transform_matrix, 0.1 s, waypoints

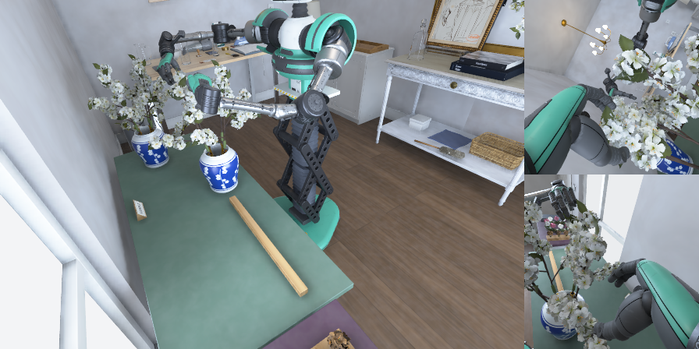R 503 -217 1231, -19 47 -87, 72 66 20, 68, tips 15 5 124, 23 88 126, 6 88 126, -10 40 66, -21 39 59. L 518 82 1255, 16 -78 -60, 44 60 -67, 65, tips 15 -7 124, 24 -85 126, 6 -89 125, -10 -40 66, -21 -39 59. Base. Camera 786 1019 1591, -37 -71 -60, -85 52 -9
right matrix: -0.666 0.723 -0.186 0.503 0.588 0.661 0.465 -0.217 0.459 0.200 -0.866 1.231; gripper: 0.068; thumb: 0.015 0.005 0.124; index: 0.023 0.088 0.126; middle: 0.006 0.088 0.126; ring: -0.010 0.040 0.066; little: -0.021 0.039 0.059
left matrix: -0.886 0.435 0.158 0.518 0.155 0.601 -0.784 0.082 -0.436 -0.670 -0.600 1.255; gripper: 0.065; thumb: 0.015 -0.007 0.124; index: 0.024 -0.085 0.126; middle: 0.006 -0.089 0.125; ring: -0.010 -0.040 0.066; little: -0.021 -0.039 0.059
base: 0.000 0.000 0.000

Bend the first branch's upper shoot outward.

right matrix: -0.668 0.722 -0.182 0.504 0.591 0.663 0.459 -0.217 0.452 0.198 -0.870 1.231; index: 0.024 0.089 0.126; middle: 0.006 0.089 0.126; little: -0.021 0.039 0.058
left matrix: -0.888 0.431 0.159 0.530 0.154 0.606 -0.780 0.073 -0.433 -0.669 -0.605 1.258; gripper: 0.059; thumb: 0.015 -0.011 0.124; index: 0.023 -0.081 0.125; middle: 0.007 -0.089 0.125; ring: -0.010 -0.041 0.066
